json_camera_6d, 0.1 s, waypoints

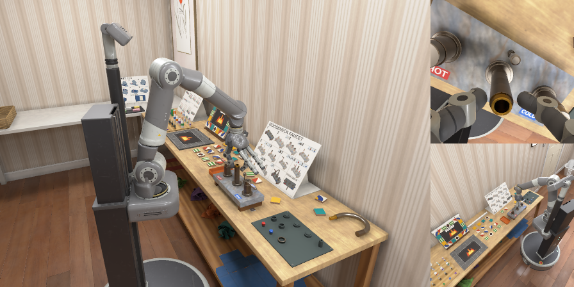R 109 110 1441, 5 93 36, 79 18 -59, 35, tips 0 -31 176, 30 124 157, 0 28 178, -30 124 158. Base. Camera 822, -1 -92 -39
{"arm": {"position": [0.109, 0.110, 1.441], "rotation": [0.614, -0.315, 0.724, 0.787, 0.181, -0.589], "gripper": 0.035, "thumb": [0.000, -0.031, 0.176], "index": [0.030, 0.124, 0.157], "middle": [0.000, 0.028, 0.178], "ring": [-0.030, 0.124, 0.158]}, "base": [0.000, 0.000, 0.000]}

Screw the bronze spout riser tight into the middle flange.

{"arm": {"position": [0.109, 0.111, 1.440], "rotation": [0.248, -0.380, 0.891, 0.967, 0.038, -0.253], "gripper": 0.036, "thumb": [0.000, -0.031, 0.176], "index": [0.030, 0.124, 0.158], "middle": [0.000, 0.029, 0.178], "ring": [-0.030, 0.125, 0.157]}, "base": [0.000, 0.000, -0.001]}
